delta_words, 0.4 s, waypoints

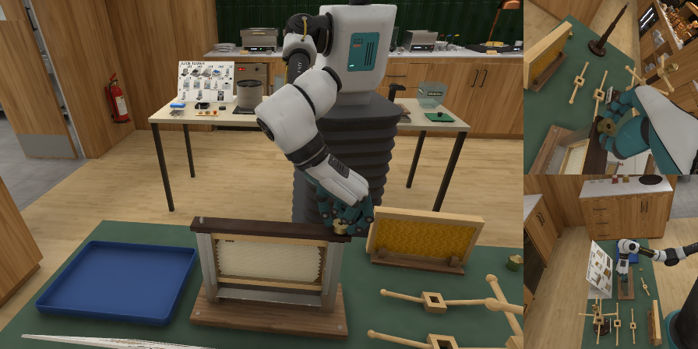R 135 347 422, 1 100 -1, 95 -1 -31, 22, tips 15 29 124, 24 67 125, 6 66 124, -10 43 56, -22 42 51. Base. Camera 599, -1 50 87, 100 2 0

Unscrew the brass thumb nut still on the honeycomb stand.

R right 1 away 1 tipaway 1 cw 29 open 10t500493500i500506500m500506500r500500500l500500500 B500500500
